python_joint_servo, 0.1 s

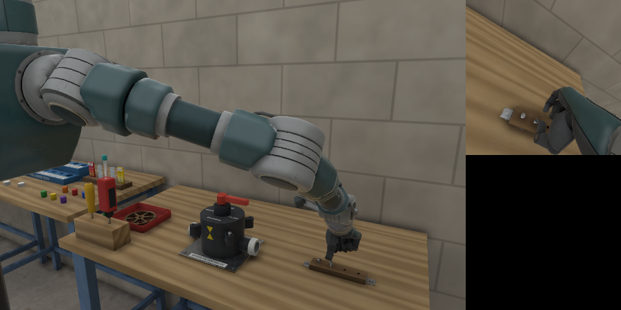R joints 48 66 -82 65 91 -19 5, 551 -479 47, 1 11 -99, 99 -13 -1, 9, tips 17 30 107, 18 65 108, 7 43 74, -10 40 66, -21 39 59. Torso joints 841. Base. Camera -272 -641 538, 84 49 -24, 50 -86 -1
arm.servo_j([0.846, 1.159, -1.424, 1.140, 1.585, -0.332, 0.092])
arm.gripper.move(0.009)
arm.move_thumb(0.017, 0.030, 0.107)
arm.move_index(0.018, 0.065, 0.108)
arm.move_middle(0.007, 0.043, 0.074)
arm.move_ring(-0.010, 0.040, 0.066)
arm.move_little(-0.021, 0.039, 0.059)
torso.move(0.841)
base.move(0.000, 0.000, 0.000)

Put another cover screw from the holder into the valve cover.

arm.servo_j([0.821, 1.134, -1.414, 1.105, 1.616, -0.316, 0.053])
arm.gripper.move(0.010)
arm.move_thumb(0.017, 0.029, 0.106)
